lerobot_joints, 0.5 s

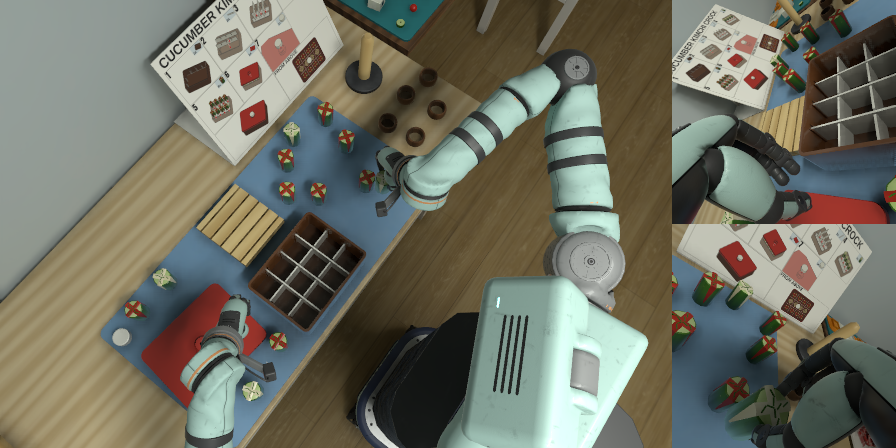R joints 100 78 -81 136 -155 115 -106, 464 -232 152, 0 -2 -100, 86 -51 1, 18, tips 13 17 104, 13 60 105, 5 37 56. L joints 56 59 -25 117 103 -92 34, 506 157 147, 1 -2 -100, -62 78 -2, 16, tips 13 -25 105, 18 -54 106, 4 -54 106. Torso joints 169. Base. Camera 300 165 1105, 18 -26 -95, -80 -60 1
{"right_j1.pos": 99.9, "right_j2.pos": 77.9, "right_j3.pos": -80.7, "right_j4.pos": 135.8, "right_j5.pos": -155.5, "right_j6.pos": 115.0, "right_j7.pos": -106.5, "right_grip.pos": 23, "right_thumb_x.pos": 12.5, "right_thumb_y.pos": 17.4, "right_thumb_z.pos": 104.2, "right_index_x.pos": 12.9, "right_index_y.pos": 59.5, "right_index_z.pos": 105.0, "right_middle_x.pos": 5.2, "right_middle_y.pos": 36.8, "right_middle_z.pos": 55.8, "left_j1.pos": 56.3, "left_j2.pos": 58.6, "left_j3.pos": -25.1, "left_j4.pos": 116.9, "left_j5.pos": 102.9, "left_j6.pos": -91.9, "left_j7.pos": 33.6, "left_grip.pos": 20, "left_thumb_x.pos": 12.5, "left_thumb_y.pos": -25.0, "left_thumb_z.pos": 104.7, "left_index_x.pos": 18.3, "left_index_y.pos": -53.6, "left_index_z.pos": 105.9, "left_middle_x.pos": 3.9, "left_middle_y.pos": -53.8, "left_middle_z.pos": 105.5, "t1.pos": 169.0, "forward.pos": 0.0, "left.pos": 0.0, "turn_left.pos": 0.0}

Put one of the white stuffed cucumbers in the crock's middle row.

{"right_j1.pos": 116.9, "right_j2.pos": 44.2, "right_j3.pos": -93.8, "right_j4.pos": 115.8, "right_j5.pos": -146.4, "right_j6.pos": 124.1, "right_j7.pos": -86.1, "right_grip.pos": 4, "right_thumb_x.pos": 13.7, "right_thumb_y.pos": 26.6, "right_thumb_z.pos": 102.6, "right_index_x.pos": 13.9, "right_index_y.pos": 51.3, "right_index_z.pos": 103.1, "right_middle_x.pos": 5.2, "right_middle_y.pos": 37.3, "right_middle_z.pos": 53.4, "left_j1.pos": 55.2, "left_j2.pos": 64.9, "left_j3.pos": -22.9, "left_j4.pos": 117.4, "left_j5.pos": 102.2, "left_j6.pos": -92.5, "left_j7.pos": 41.7, "left_grip.pos": 20, "left_thumb_x.pos": 12.5, "left_thumb_y.pos": -24.7, "left_thumb_z.pos": 104.7, "left_index_x.pos": 18.3, "left_index_y.pos": -53.6, "left_index_z.pos": 105.9, "left_middle_x.pos": 3.9, "left_middle_y.pos": -53.8, "left_middle_z.pos": 105.5, "t1.pos": 169.9, "forward.pos": 0.0, "left.pos": 0.2, "turn_left.pos": 0.0}
